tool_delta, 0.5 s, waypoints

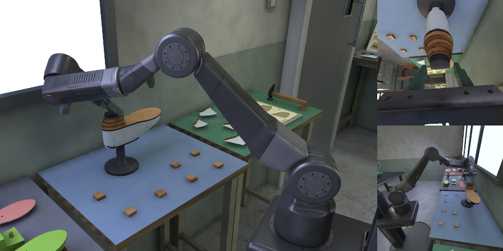R -235 421 1022, 49 71 50, -71 0 70, 56. Base. Camera 647, 1 42 91, 100 -2 0

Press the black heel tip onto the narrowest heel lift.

R480493449499499499507 B500500500
